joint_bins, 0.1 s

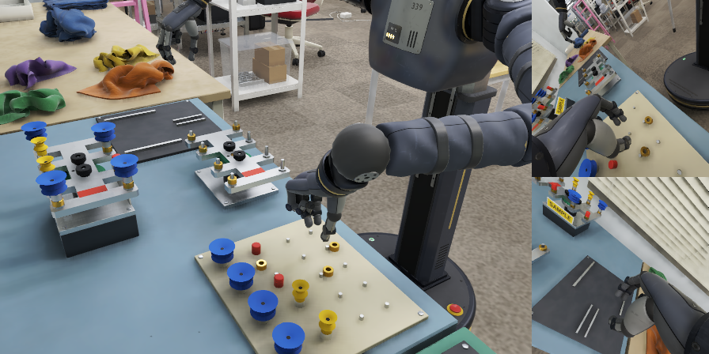R joints 114 74 -112 112 -108 61 -136, 536 -348 183, 0 0 -100, 100 0 0, 37, tips 15 21 124, 24 72 125, 6 73 125, -10 40 66, -21 39 59. L joints 70 53 -71 74 115 -82 -81, 548 295 74, 1 -1 -100, 11 99 -1, 26, tips 15 -26 124, 23 -67 126, 7 -67 125, -10 -41 66, -22 -40 59. Torso joints 650. Base. Camera 934 791 547, -42 -74 -52, -87 49 1

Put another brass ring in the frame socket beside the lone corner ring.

128 128 128 128 128 128 128 98 128 128 128 128 128 128 128 128 128 128 128 128 128 128 128 128 123 127 114 127 119 113 70 128 128 128 128 128 128 128 128 128 128 128 128 128 128 128 128 128 128 128
